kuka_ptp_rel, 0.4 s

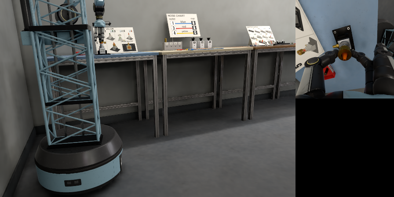R joints 67 34 61 120 -39 49 -158, 572 -163 995, 0 1 -100, -100 8 0, 32, tips 0 -29 175, 30 101 175, 0 26 177, -30 104 173. Torso joints 501. Base. Camera -1515 -365 922, 97 -10 -24, -11 -99 -4

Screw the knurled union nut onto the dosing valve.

PTP_REL {A1 -0.94, A2 0.69, A3 -1.11, A4 0.32, A5 -1.01, A6 -0.90, A7 0.83}
GRIP(17.1)
